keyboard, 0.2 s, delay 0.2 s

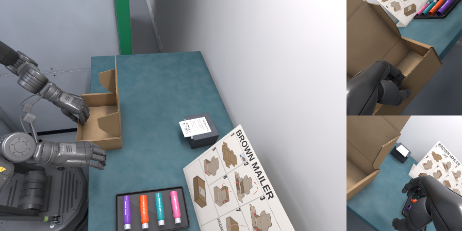R -205 665 316, 13 99 5, 93 -14 34, 60, tips 15 9 124, 21 85 125, 4 85 125, -13 85 122, -28 87 109. L -303 755 530, 10 99 -1, -99 10 13, 0, tips 16 -40 124, 21 -56 126, 4 -51 125, -13 -49 122, -27 -51 110. Base. Camera 1671, 7 79 61, 100 -9 0

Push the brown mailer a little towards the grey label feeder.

L> middle 0 1 0 ring 1 5 -2 little 0 1 0
